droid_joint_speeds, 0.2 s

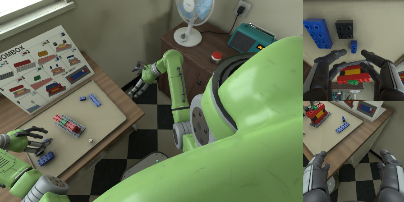R joints 24 -25 56 80 85 -120 64, 500 -193 912, 41 57 -71, 81 -58 0, 126, tips 18 -74 146, 18 74 147, -18 74 147, -18 -74 147. L joints 30 3 37 68 143 150 -73, 491 316 848, 8 -41 -91, 99 16 1, 34, tips 18 25 146, 18 -25 146, -18 -25 146, -18 25 146. Torso joints 707. Base. Camera 87 -34 1534, 39 -25 -89, -54 -84 0

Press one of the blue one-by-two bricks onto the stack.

[0.00, 0.00, 0.00, 0.00, 0.00, 0.00, 0.00, 0.00, 0.000, 0.000, 0.000, 0.000, 0.000, 0.000, 0.000, 0.000, 0.000, 0.000, 0.000, 0.000, 0.00, 0.00, 0.00, 0.00, 0.00, 0.00, 0.00, 0.73, 0.000, 0.000, 0.000, 0.000, 0.000, 0.000, 0.000, 0.000, 0.000, 0.000, 0.000, 0.000, 0.000, 0.000, 0.000, 0.00]
